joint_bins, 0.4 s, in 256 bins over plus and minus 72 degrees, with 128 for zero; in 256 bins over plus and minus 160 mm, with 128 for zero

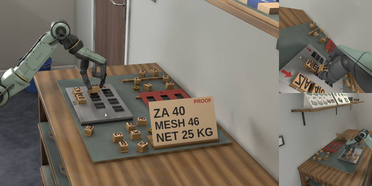R joints 11 2 137 -9 -100 -7, 504 -107 85, -1 -18 -98, 98 -22 3, 14, tips 20 33 149, 21 78 150, 8 54 76, -14 51 67. Torso joints 628. Base. Camera -223 -1646 819, 47 78 -41, 87 -50 5

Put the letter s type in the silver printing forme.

129 127 127 129 131 129 0 128 127 127 127 130 128 128 128 129 128 128 129 128 128 128 128
